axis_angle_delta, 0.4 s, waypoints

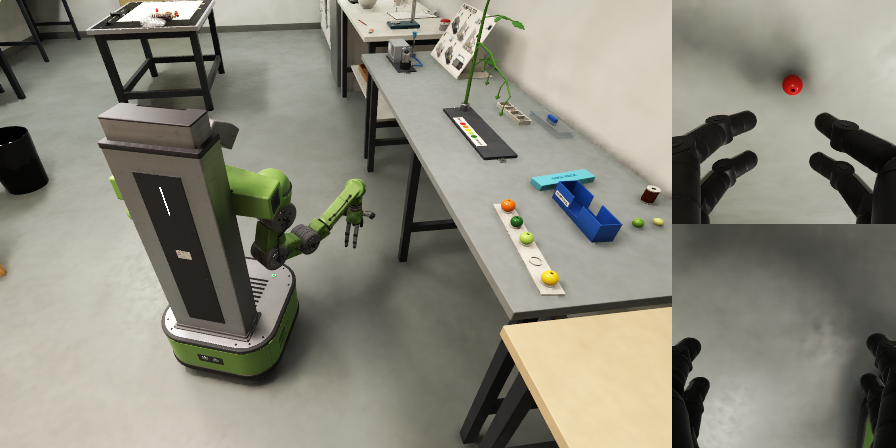R 426 -419 294, 0 0 -100, -100 4 0, 126, tips 18 -74 147, 18 74 147, -18 74 147, -18 -74 147. L 336 491 199, 40 -8 -91, 20 98 0, 45, tips 18 31 146, 18 -30 146, -18 -30 146, -18 30 146. Base. Camera -901 -635 1456, 75 17 -63, 21 -98 -1

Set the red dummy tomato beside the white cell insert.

right position: 0.0 0.0 0.0; index: 0.0 0.0 0.0; middle: 0.0 0.0 0.0; ring: 0.0 0.0 0.0
left position: 2.2 0.0 -9.9; rotation: -0.09 -0.93 0.35 27.5; gripper: 4.6; thumb: 0.0 0.0 0.1; index: 0.0 -0.1 0.1; middle: 0.0 -0.1 0.1; ring: 0.0 0.1 0.1
base: 0.0 0.0 0.0
